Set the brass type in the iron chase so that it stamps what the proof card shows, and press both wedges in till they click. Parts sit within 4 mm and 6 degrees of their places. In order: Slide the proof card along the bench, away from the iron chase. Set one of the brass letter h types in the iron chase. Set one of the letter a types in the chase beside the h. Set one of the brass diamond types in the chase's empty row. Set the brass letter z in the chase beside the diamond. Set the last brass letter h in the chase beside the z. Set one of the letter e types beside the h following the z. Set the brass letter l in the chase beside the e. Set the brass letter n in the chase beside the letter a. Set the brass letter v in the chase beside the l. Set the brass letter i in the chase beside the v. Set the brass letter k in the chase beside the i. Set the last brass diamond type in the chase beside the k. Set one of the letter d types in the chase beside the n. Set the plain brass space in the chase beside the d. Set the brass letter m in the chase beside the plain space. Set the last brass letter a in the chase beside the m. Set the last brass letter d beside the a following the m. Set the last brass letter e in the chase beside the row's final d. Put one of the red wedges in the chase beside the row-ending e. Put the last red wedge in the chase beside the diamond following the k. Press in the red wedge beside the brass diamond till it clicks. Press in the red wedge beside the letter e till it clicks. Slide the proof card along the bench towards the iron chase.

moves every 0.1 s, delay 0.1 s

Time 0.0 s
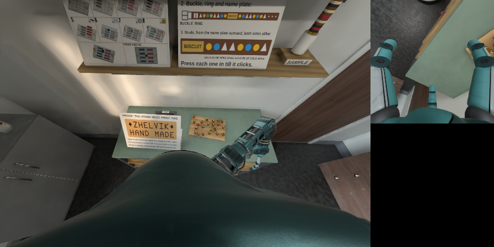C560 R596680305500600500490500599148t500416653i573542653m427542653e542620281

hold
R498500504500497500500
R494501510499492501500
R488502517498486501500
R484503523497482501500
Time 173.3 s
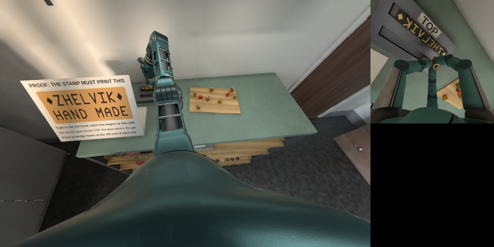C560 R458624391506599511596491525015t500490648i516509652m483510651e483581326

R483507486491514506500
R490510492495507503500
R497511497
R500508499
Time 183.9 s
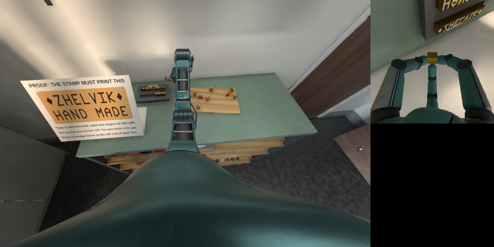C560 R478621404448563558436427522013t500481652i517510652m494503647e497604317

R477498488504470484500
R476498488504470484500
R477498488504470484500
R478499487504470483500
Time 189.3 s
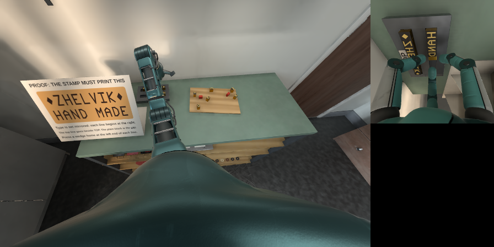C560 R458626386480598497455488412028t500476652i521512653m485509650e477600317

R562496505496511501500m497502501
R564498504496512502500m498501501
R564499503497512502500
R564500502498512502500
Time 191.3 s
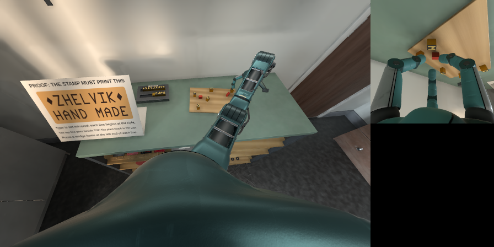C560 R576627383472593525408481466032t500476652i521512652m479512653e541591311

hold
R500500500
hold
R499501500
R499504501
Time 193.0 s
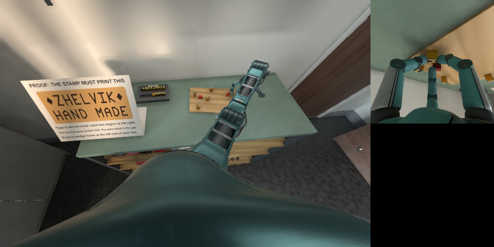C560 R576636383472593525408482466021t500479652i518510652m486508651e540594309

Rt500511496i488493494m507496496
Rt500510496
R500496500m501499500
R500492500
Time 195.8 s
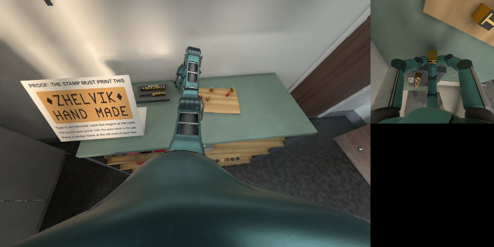C560 R490634396464592487486481403012t500481652i517510652m497502646e503593323

R501503499501500499500
R501506500
R500507500
R500505500i489492494m500499500
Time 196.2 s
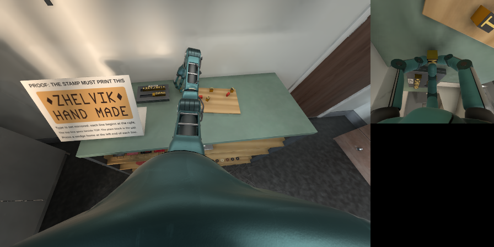C560 R490636396465593487486481403012t500481652i517510652m497502646e503594322

R500504500
R500502500
R500501500
Ri489492495
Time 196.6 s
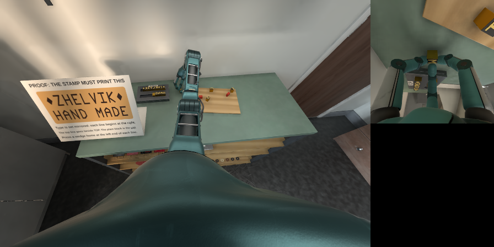C560 R490637396465593487486481403012t500481652i517510652m497502646e503594322

Ri489492495
Ri489492494m500499499
Rt500507497i491494496
Rt500502499i497498499m500499500
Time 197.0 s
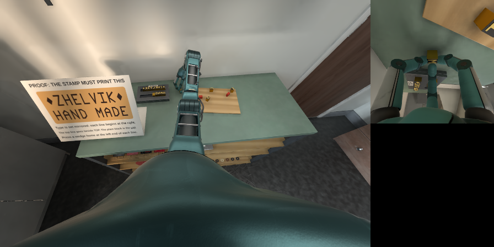C560 R490638396465593488486481403011t500481652i517510652m497502645e503594322

Rt500499500i501500500m499500501
Rt500499500i501501500m498501501
Rt500498500i502501500m498501501
Ri502501499m497502500
Rt500497499i503502499m497502500
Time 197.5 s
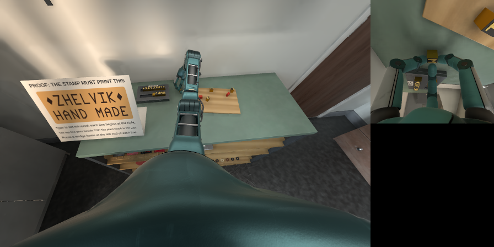C560 R490638396465593488486482403016t500478652i519511653m495503646e503594322

Rt500498500i502501500
Rt500499500m491505503
Rm489506505
Rm489506505
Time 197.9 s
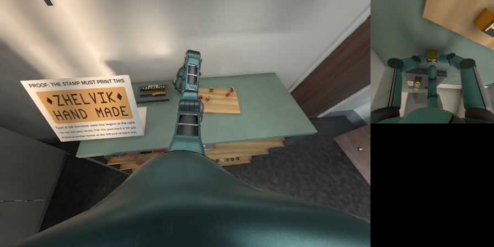C560 R490638396465593488486482403023t500476652i521512652m490506647e503594322

Rt500500501m492505504
hold
Rt500499500m497502501
hold
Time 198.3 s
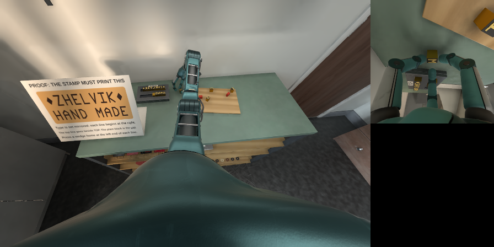C560 R490638396465593488486482403031t500476652i521512652m480512652e503594322

R500499500
R500493500
R500486500500501500500
R500480500499504498500
R500479501498508496500
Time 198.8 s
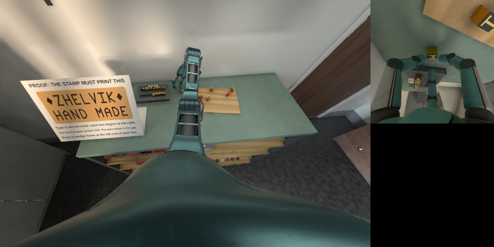C560 R491634396465593488484481403032t500475652i521512652m479512652e503594322

R500484502496514492500
R500491503495520489500
R501496502495524487500
R501498501497526486500
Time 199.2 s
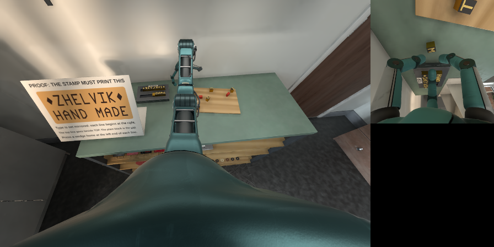C560 R491628397474596490460480411032t500475652i521512652m479512652e499590324

R501499500499527485500
R501499500501527484500
R502500500503526484500
R502499500505525484500
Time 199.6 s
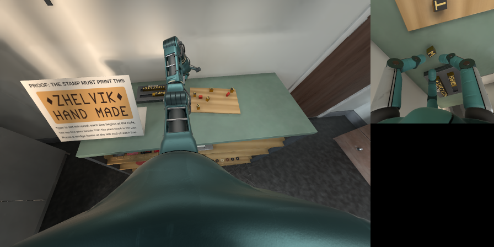C560 R492628398492600496426491434032t500475652i521512652m479512652e491587325

R502499500506523484500
R501499499507519485500
R501502499507514488500
R501506499505510491500
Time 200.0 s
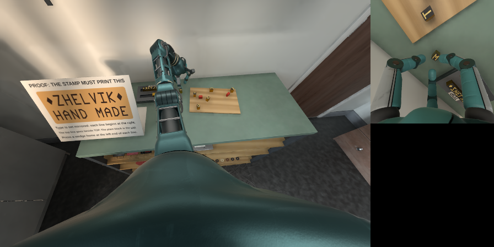C560 R494627398513599505409514460032t500475652i521512652m479512652e483585325

R501509500503506495500
R500510500
R500508500
hold
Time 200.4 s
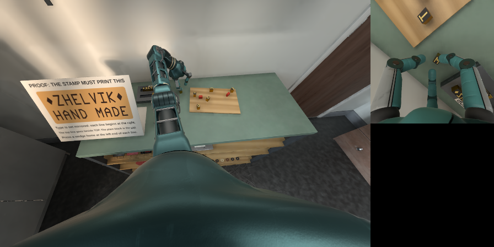C560 R494631398520598507408521468032t500475652i521512652m479512652e480586324

hold
hold
R501503500
R501508500
R501511500499500500500
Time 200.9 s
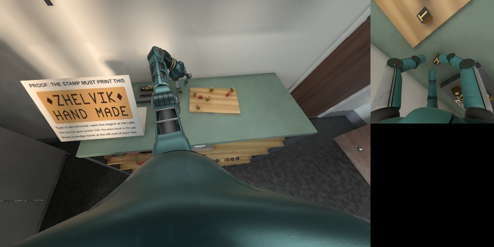C560 R494632398520598507408521467032t500475652i521512652m479512652e480586324

R501510500
R500509500
R500508500t500502500i498499500m502499500
R500505500t500504500i496497500m504498500
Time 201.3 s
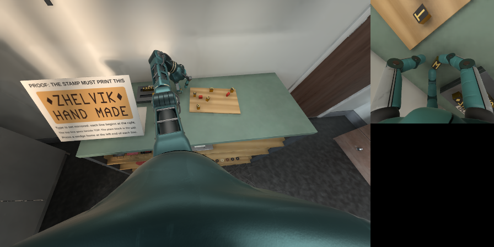C560 R494637398520598506408521467032t500475652i521512652m479512652e480587324

R500502500
R500501500t500504500i496497500m504498500
R500501500t500499500i499499499m501499500
Rt500503499i495497498m505497498
Rt500506497i490494495m509495495
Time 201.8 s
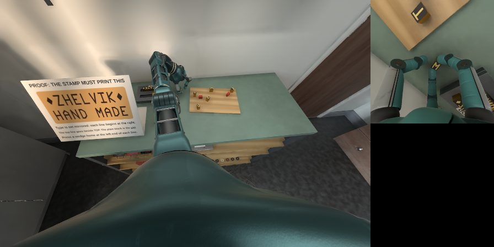C560 R494638398520598506408521467024t500480652i518510653m482510653e480587324

Rt500510496i486492493m513492493
hold
Rt500504498
R500499500
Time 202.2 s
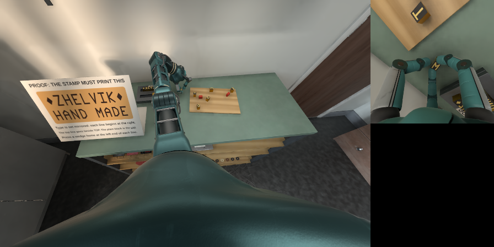C560 R494638398520598506408521467017t500488649i517510652m483510652e480587324

R500497500
R500492500t500499500
R500484500
R499478500501501501500
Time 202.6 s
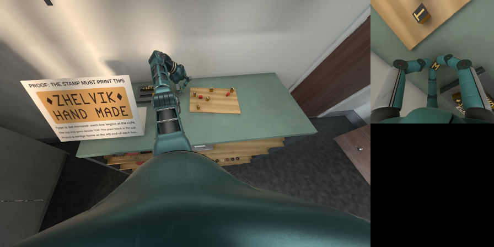C560 R494636398520598506408521467017t500489648i516510652m483510652e480587324

R496477502503505504500
R493480504506510508500
R489487507510517513500
R486495509512522517500
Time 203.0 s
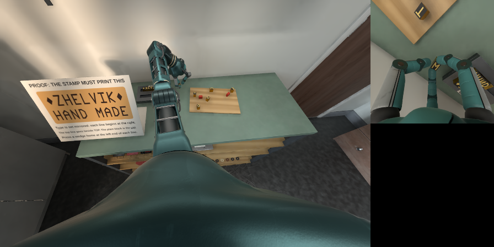C560 R492627399513599511404515478017t500488648i516510652m483510652e481584325

R484497511513525519500
R483498511512526519500
R482497510511527518500
R483496509510528518500
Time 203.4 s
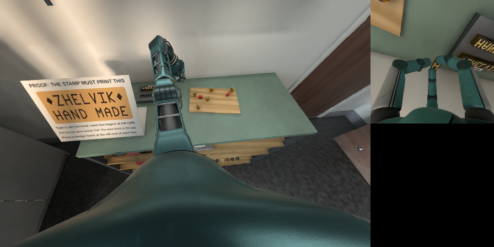C560 R484626404494596528402489515017t500488648i517510652m483510652e482581326

R483497509509529518500
R483497508507529518500
R483496507506529517500
R484496506505529517500
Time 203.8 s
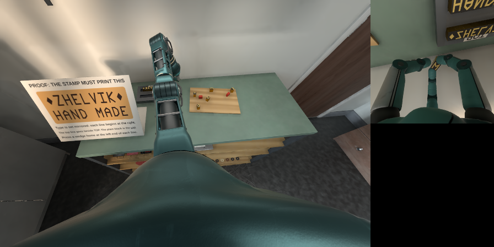C560 R477625408486588545422462550017t500488648i516510652m483510652e483578327

R483497505504530517500
R483497503503531517500
R483497501501531517500
R484498500499530516500
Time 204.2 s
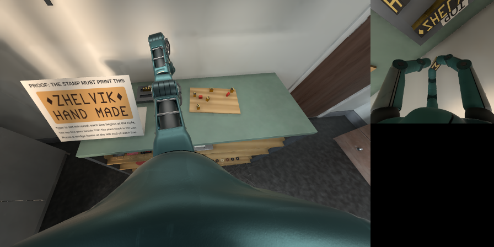C560 R470623410488582556462444574017t500488648i516510652m483510652e482576327

R484498498498530516500
R484499495496531516500
R485499492494531516500
R486498491493530515500
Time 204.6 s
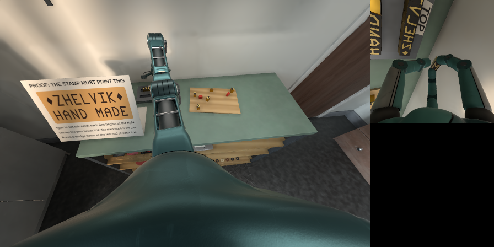C560 R463623409494582556511445582017t500488648i516510652m483510652e481576327

R486499488491529515500
R486499486489530515500
R486499485488529515500
R486499484487529514500
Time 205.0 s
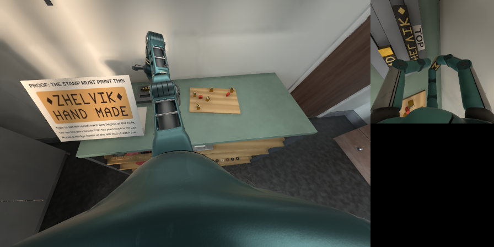C560 R457622404499589546556463574017t500488648i516510652m483510652e481577327

R487500482485528514500
R487500481483527514500
R488500480482527513500
R488501479481526512500
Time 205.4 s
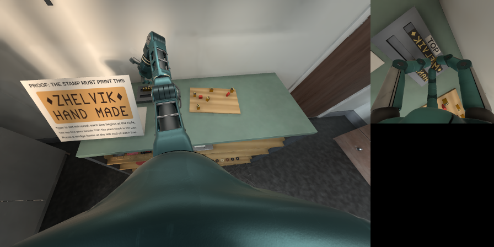C560 R451622396495596526586491550017t500488648i516510652m483510652e481580326

R488502481482523512500
R490503483483519511500
R492504485485516508500
R494506488489512506500
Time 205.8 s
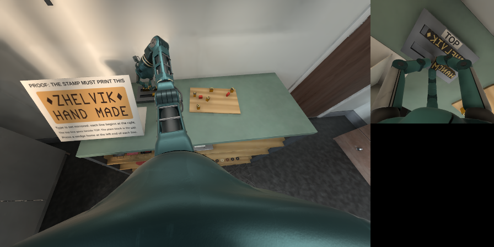C560 R446623387484599504597515519017t500488648i516510652m483510652e483584325

R496510493494506504500
R499512498
R500508500
hold
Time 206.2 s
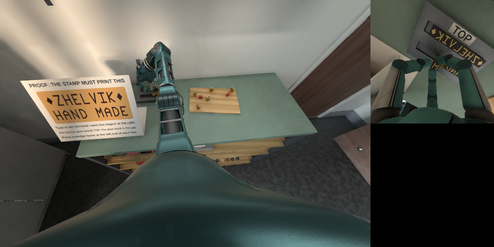C560 R444628384479598498597521510017t500488648i516510652m483510652e484588324

R500500500
hold
hold
R501502501499501504500
R502506501498501510500
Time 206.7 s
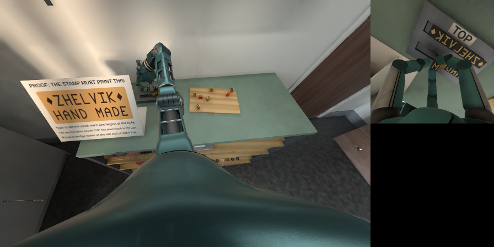C560 R444628385479598498597521510017t500488648i516510652m483510652e484588324

R503509501498501510500
R502510501499500506500
R501509500
R501507499
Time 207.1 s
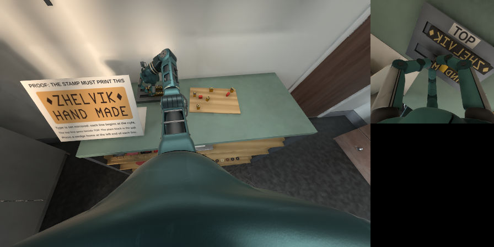C560 R445632385468595496594532508017t500488648i516510652m483510652e487590324

R501505500
R502503501
R502502501
R502502500
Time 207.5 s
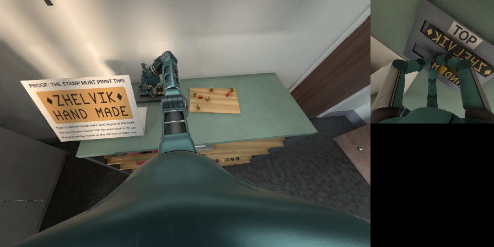C560 R445634385468595496594532508017t500488648i516509652m483510652e488590324

hold
hold
hold
Rt500499501i489494495m511494495
Rt500495502i495497497m505497497
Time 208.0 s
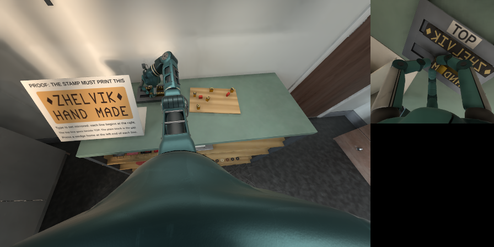C560 R446634385468595496594532508017t500488648i516509652m483510652e488591323

Rt500490504i502501500m498501500
Rt500489504i505503501m496502501
Ri505503501m496502501
Ri504503501m497502501
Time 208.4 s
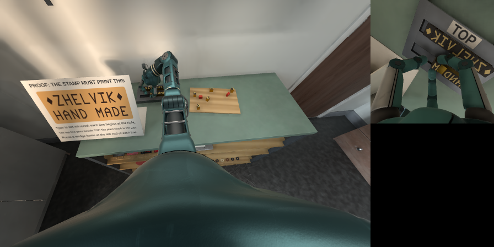C560 R446634385468595496594532508028t500478652i519511652m480511652e488591323

Ri502501500
Rm499500500
hold
Rm501500500
hold
R499496500
R499488500
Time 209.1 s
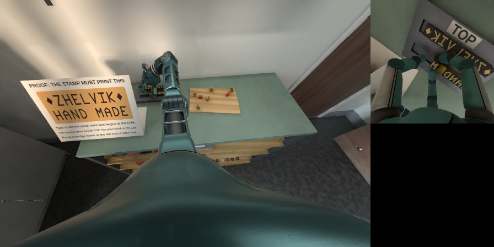C560 R446634385468595496594532508032t500476653i521512652m479512653e488591323

R505481500499501500500
R515479501498502500500
R529482501497504501500
R543487501496507501500i499500500
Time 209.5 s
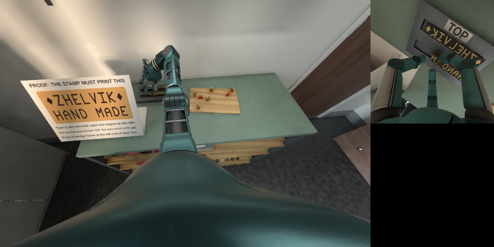C560 R450627385468595495594532506032t500476653i522512652m479512653e490589324

R555493501495510501500
R562497500495512502500
R565500498495514502500
R565501497495515501500
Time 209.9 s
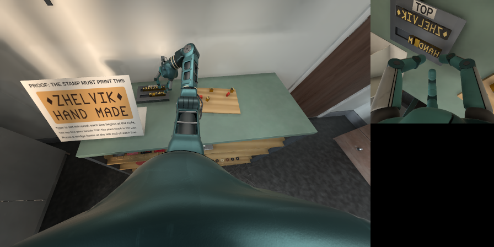C560 R473624385465593494593535489032t500476653i521512652m479512653e502592323

R564502495496516501500
R564502495497517501500
R564502494497518501500
R564501494498518501500
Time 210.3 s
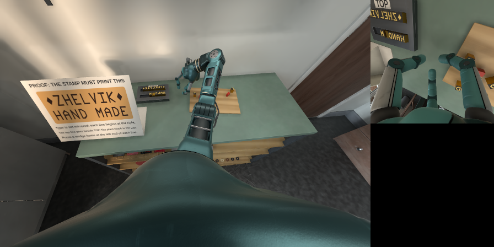C560 R500624383462592498587535465032t500476653i521512652m479512653e517596318

R561502493498518501500
R555501494499517501500
R546502494500515501500
R536505495501511500500
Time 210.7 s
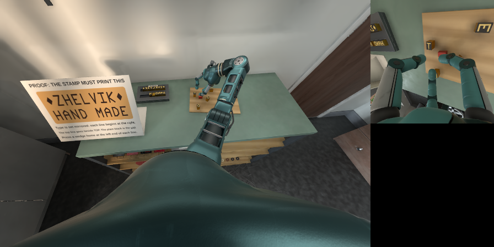C560 R525625381460591506574536444032t500476653i521512652m479512653e530599312

R524509496500508500500
R511512498
R502511500
hold
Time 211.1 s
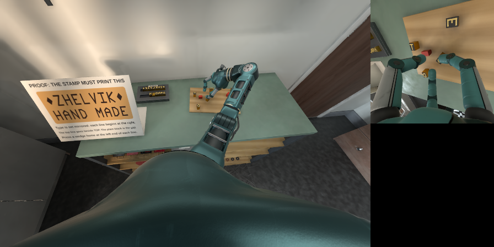C560 R533629379460591510568537437032t500476653i521512652m479512653e535601308

hold
hold
R500504499501499500500
R500508499
R500511499
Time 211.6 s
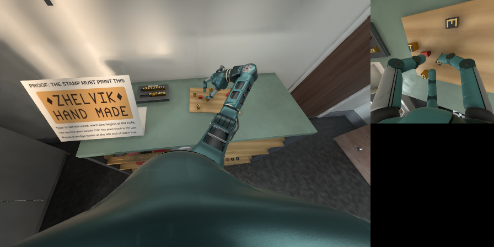C560 R533630379461591510569537438032t500476653i521512652m479512653e535601308

R500511500
R500510500
R500507500t500503500i498499500m503498500
R500505500t500505500i496498500m505497500
